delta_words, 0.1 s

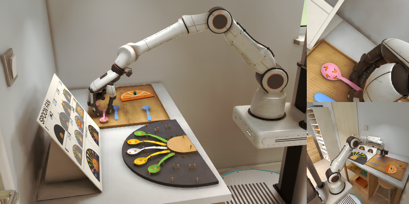R -244 601 1315, 0 100 1, -98 0 -19, 19, tips 21 47 177, 34 87 178, 9 87 178, -14 57 94, -31 56 85. Base. Camera 627, -1 39 92, 100 2 0

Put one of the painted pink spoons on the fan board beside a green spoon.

R right 0 close 9t500505500i500495500m500494500r500500500l500500499 B500500500
